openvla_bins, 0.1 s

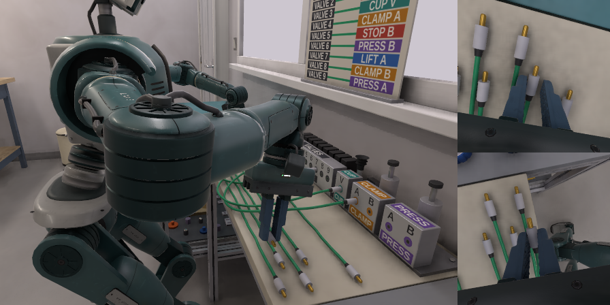R 72 139 512, -14 99 9, -95 -11 -28, 12. L 20 -22 1144, -4 85 52, 97 -9 21, 19. Base. Camera 1184, 0 -94 -34

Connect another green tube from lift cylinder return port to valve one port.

128 128 128 128 128 128 0 128 128 128 128 128 128 5 128 128 128
